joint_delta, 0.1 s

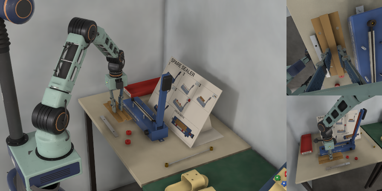R joints -32 37 4 98 -4 45 131, 453 292 872, 0 -1 -100, 100 -6 0, 21. Torso joints 332. Camera -348 -1347 1979, 44 75 -50, 87 -50 0

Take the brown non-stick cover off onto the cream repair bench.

R497532496506501459500479
